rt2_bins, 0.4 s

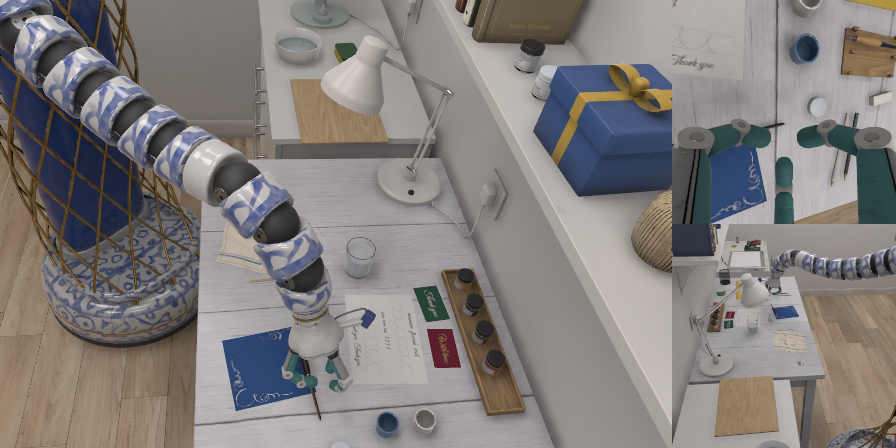R 990 -255 90, 37 -6 -93, 28 -95 17, 29, tips 0 -23 132, 19 11 133, -19 11 133. Camera 1215 -679 994, -35 59 -73, 79 60 10

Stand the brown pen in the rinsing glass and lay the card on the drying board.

0 128 128 104 128 128 128 203 128 128 128 128 128 128 128 128 128
